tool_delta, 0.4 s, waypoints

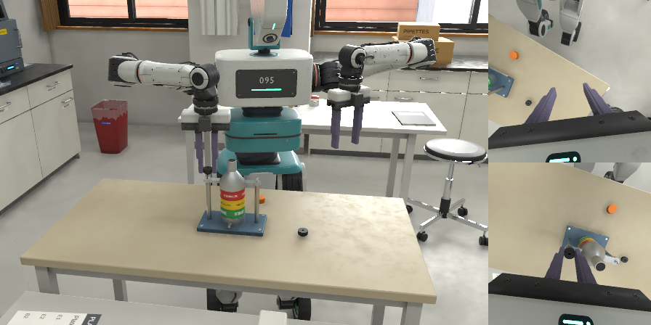R -102 516 1221, 0 100 0, 100 0 -3, 26. L 310 490 1365, 0 100 0, 87 0 49, 69. Base. Camera 693, 0 38 93, 100 0 0

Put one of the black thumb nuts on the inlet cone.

R500500510500500500487 L500500500
